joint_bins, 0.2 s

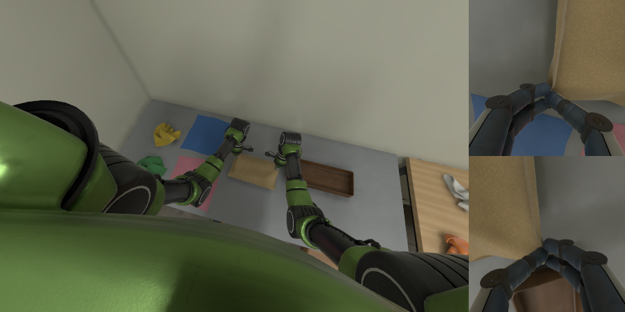R joints -15 12 75 7 -111 16, 509 -100 892, 26 0 -97, 97 0 26, 0, tips 0 -7 146, 12 5 147, -12 5 147. L joints -12 10 77 5 -112 13, 506 129 893, 26 0 -97, -97 0 -26, 0, tips 0 7 146, 12 -4 146, -12 -4 147. Torso joints 802. Base. Head 18 66. Camera 91 18 1784, 39 13 -91, 30 -95 0

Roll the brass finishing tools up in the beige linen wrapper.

129 141 100 129 134 125 0 128 128 128 128 128 128 128 128 128 130 140 101 129 133 125 0 128 128 128 128 128 128 128 128 128 128 128 128 128 128 128
